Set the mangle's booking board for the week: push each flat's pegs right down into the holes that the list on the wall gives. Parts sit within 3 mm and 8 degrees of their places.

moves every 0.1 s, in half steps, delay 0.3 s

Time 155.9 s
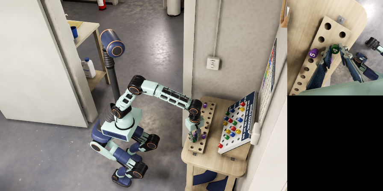C543 R545824485500600499408500462024e466734519

R498444500498500494500
R502426498492500484500
R510426496488500472500
R526436490486500466500
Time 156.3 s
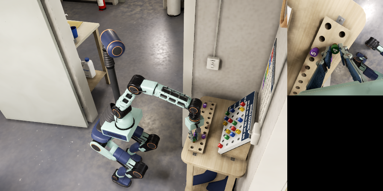C543 R545820485501600499408501462024e465734520

R540448482486500466500
R550460478486500466500
R552464474486500466500
R554468474486500466500
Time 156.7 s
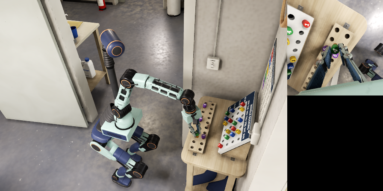C543 R549806483522597490409516461024e455728527

R556470474486500466500
R556472474484500466500
R558476474484500464500
R560480472486500464500
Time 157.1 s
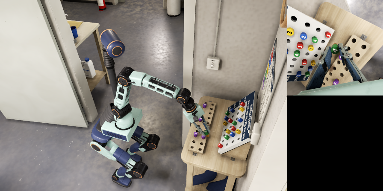C543 R561798477545587481416535458024e451726530

R560490472486500466500
R556506474488500470500
R548518480490500478500
R528516490494500488500
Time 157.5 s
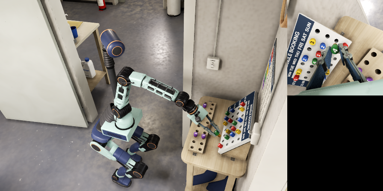C543 R574793471566570472427550454024e450725530

hold
hold
hold
hold
